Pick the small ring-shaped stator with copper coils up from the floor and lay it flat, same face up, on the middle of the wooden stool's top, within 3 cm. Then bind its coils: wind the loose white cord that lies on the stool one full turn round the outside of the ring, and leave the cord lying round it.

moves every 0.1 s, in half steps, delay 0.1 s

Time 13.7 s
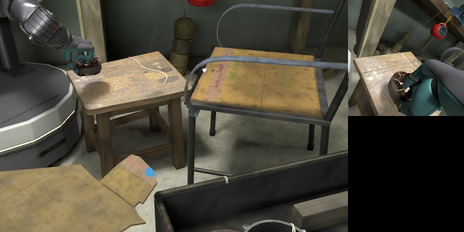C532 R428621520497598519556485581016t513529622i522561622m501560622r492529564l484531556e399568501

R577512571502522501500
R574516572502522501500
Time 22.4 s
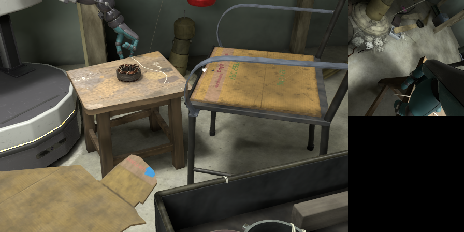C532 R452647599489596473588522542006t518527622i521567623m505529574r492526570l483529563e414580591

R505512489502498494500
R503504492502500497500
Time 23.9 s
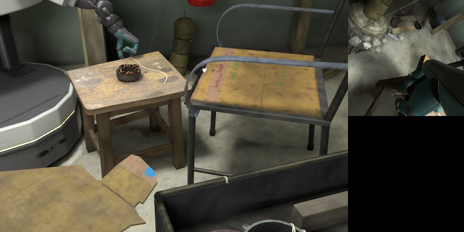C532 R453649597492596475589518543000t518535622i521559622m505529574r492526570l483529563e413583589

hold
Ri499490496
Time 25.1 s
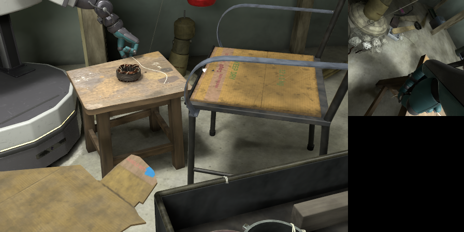C532 R453649597492596475589518543000t519543620i521554620m505529574r492526570l483529563e413583589

R501456498e500456500
R500446500e498450499
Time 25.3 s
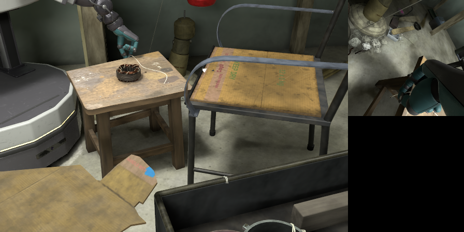C532 R453646597492596475589518543000t519543620i521554620m505529574r492526570l483529563e413579589

R500442500e497446500
R500448497e498452499
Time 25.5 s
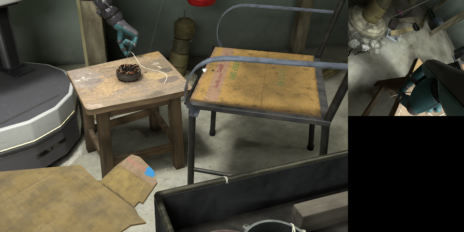C532 R453640597493596475589518543000t519543620i521554620m505529574r492526570l483529563e413574589

R500462497e500462500
R500472500e502470501
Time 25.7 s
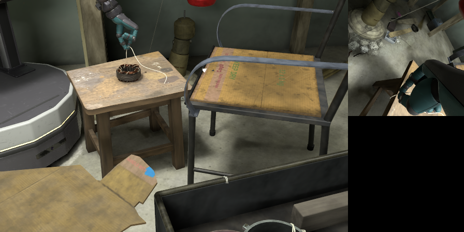C532 R453634597492596475589518543000t519543620i521554620m505529574r492526570l483529563e413568589

R500484500e502482501
hold
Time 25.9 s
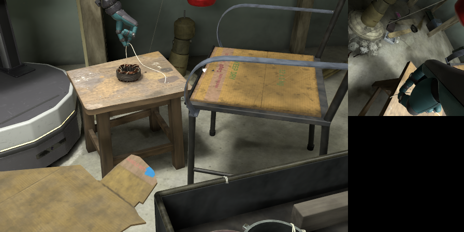C532 R453630597492596475589518543000t519543620i521554620m505529574r492526570l483529563e413564589

R501500498
hold
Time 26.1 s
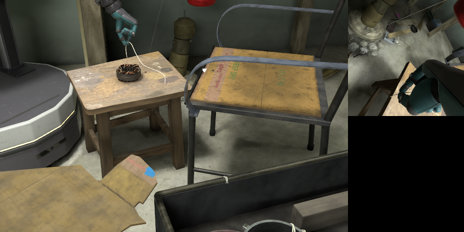C532 R453631597492596475589518543000t519543620i521554620m505529574r492526570l483529563e413564589

hold
hold
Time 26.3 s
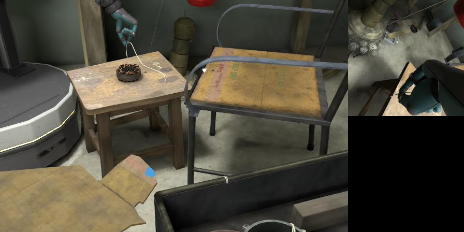C532 R453631597492596475589518543000t519543620i521554620m505529574r492526570l483529563e413564589

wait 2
R496496485505496506500
R491494472511494515500
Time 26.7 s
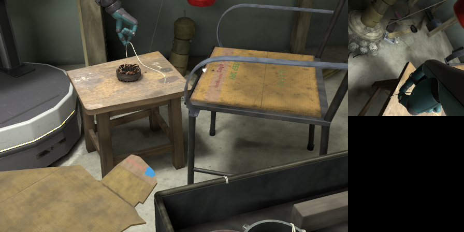C532 R453631597492597475588518543000t519543620i521554620m505529574r492526570l483529563e413564589

R486492464518490520500
R484490460523484519500
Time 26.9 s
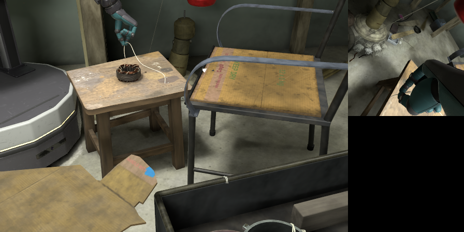C532 R450630593485597482585522548000t519543620i521554620m505529574r492526570l483529563e415563581

R484488460527478514500
R484490460528474509500
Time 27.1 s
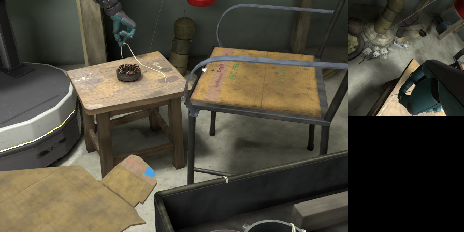C532 R448629589481598490579521557000t519543620i521554620m505529574r492526570l483529563e416562573

R480488452525472506500
R474486443522470503500
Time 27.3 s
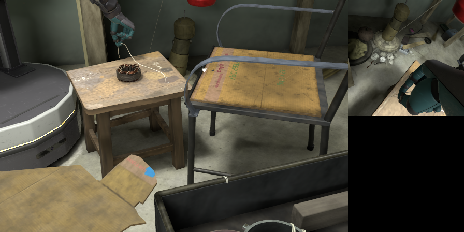C532 R446627584480598497572517567000t519543620i521554620m505529574r492526570l483529563e417562564

R466482437520470507500
R461480434516470509500
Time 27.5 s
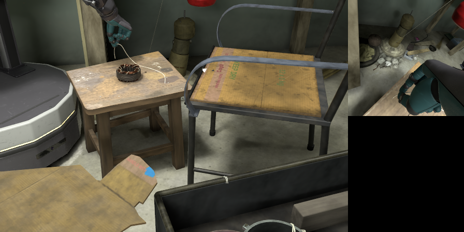C532 R444626580479598501566513574000t519543620i521554620m505529574r492526570l483529563e417562560

R457478426513474509500
R454478416510480510500
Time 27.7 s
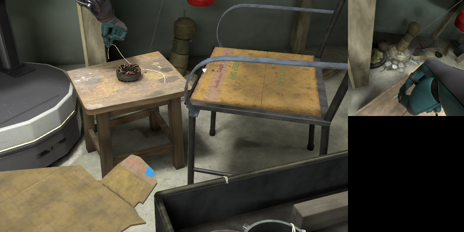C532 R439623573477597505558510581000t519543620i521554620m505529574r492526570l483529563e416562552

R459478408508490506500
R467482404507500505500
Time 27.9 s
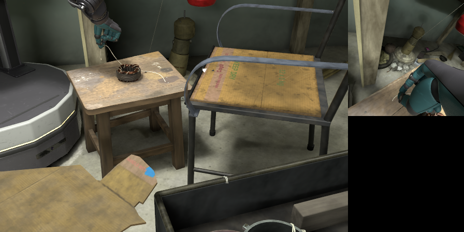C532 R433620561475596508552506585000t519543620i521554620m505529574r492526570l483529563e413560538

R472486400504508501500
R479490397504512498500
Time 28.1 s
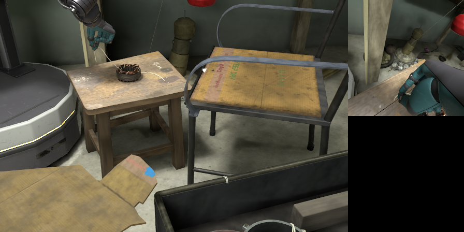C532 R430619551475596512555504584000t518543620i521554620m505529574r492526570l483529563e410559529

R483492398502518494500
R491494398501524488500
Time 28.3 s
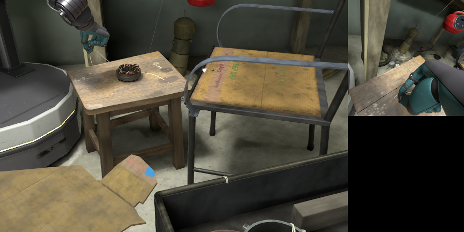C532 R429618543478596514558501581000t518543620i521554620m505529574r492526570l483529563e408559524

R502496403496528485500
R511498410491530484500
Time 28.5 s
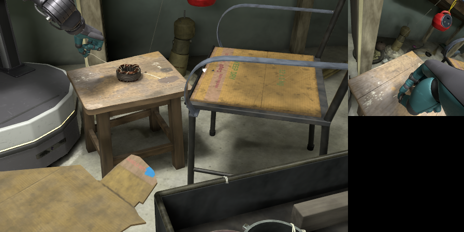C532 R428617532485597517566497575000t518543620i521554620m505529574r492526570l483529563e403559515

R522500420485532487500
R530502426480532491500
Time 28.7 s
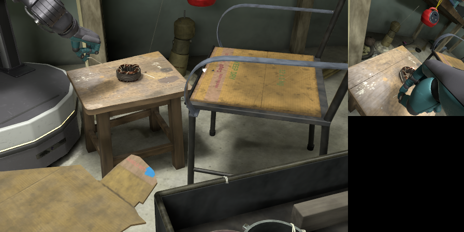C532 R430617523492599515574495567000t518543620i521554620m505529574r492526570l483529563e399559509

R544502430477530494500
R557500432480530498500
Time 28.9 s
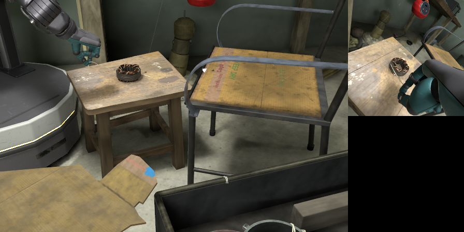C532 R434617515497600509581497559000t518543620i521554620m505529574r492526570l483529563e398558507

R575500445486528500500
R588502464492526497500
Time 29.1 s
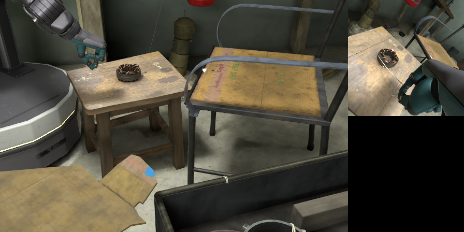C532 R440617508498600503587501550000t518543620i521554620m505529574r492526570l483529563e401557505

R595504493498522496500
R593506521501520496500
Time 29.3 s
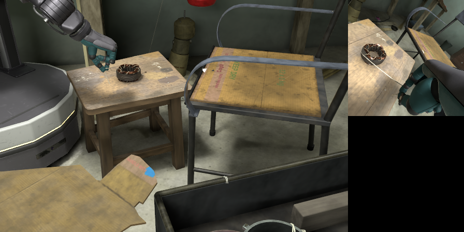C532 R450617505499600502591500542000t518543620i521554620m505529574r492526570l483529563e407557503

R587510546500520497500
R577512564498520499500
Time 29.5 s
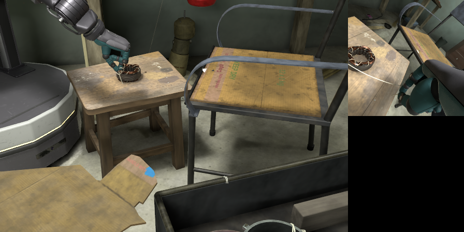C532 R462618510500600502594500534000t518543620i521554620m505529574r492526570l483529563e418559508

R571514574496516499500
R564518579497512500500
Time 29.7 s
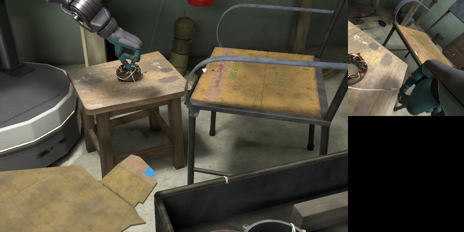C532 R468619516499600502596500529000t518543620i521554620m505529574r492526570l483529563e421559512

R555524582502508504500
R545530585507506507500
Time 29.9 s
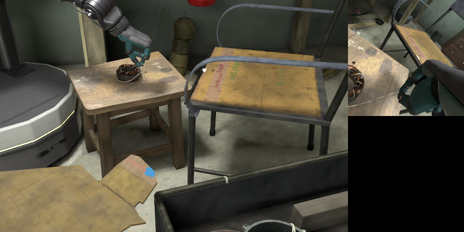C532 R475621524498600501597501526000t518543620i521554620m505529574r492526570l483529563e427561520

R531534588512502511500
R517534590514500515500
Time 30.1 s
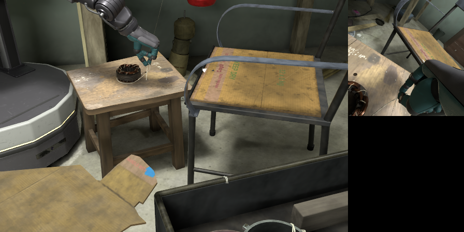C532 R479625533495600504597504524000t518543620i521554620m505529574r492526570l483529563e433563527

R500530588516496519500
R486524580516490523500
